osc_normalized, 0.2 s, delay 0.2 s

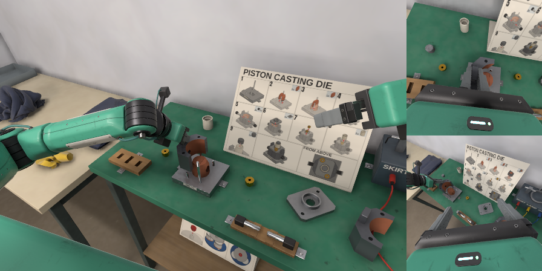R 474 -297 390, 65 39 -66, 52 -85 1, 110. L 632 102 145, 64 -13 -76, -21 -98 -1, 14. Base. Camera 89 -202 622, 73 32 -61, 34 -94 -9

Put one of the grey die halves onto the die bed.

[0.000, 0.000, 0.000, 0.000, 0.000, 0.000, -1.00, 0.000, 0.000, -0.037, 0.000, 0.000, 0.000, 0.99, 0.000, 0.000, 0.000]
